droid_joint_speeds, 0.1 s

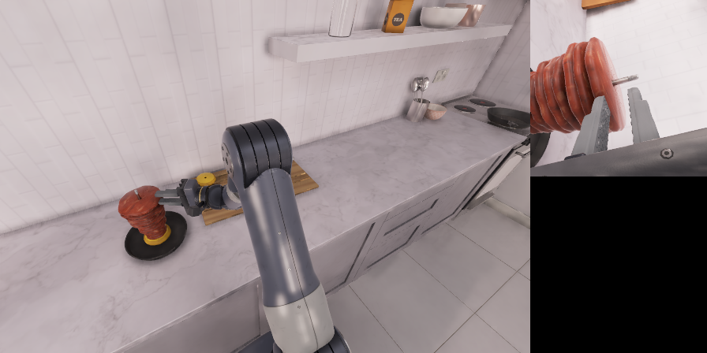R joints 2 42 96 -70 -68 129, 596 175 219, 51 86 -7, 5 6 100, 22. Torso joints 579. Base. Camera 17 114 701, 69 -36 -63, -46 -89 0

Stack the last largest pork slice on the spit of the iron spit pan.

[0.13, -0.32, 0.51, 0.61, 0.45, -0.01, 0.44, 0.000, 0.000, 0.000, 0.00]
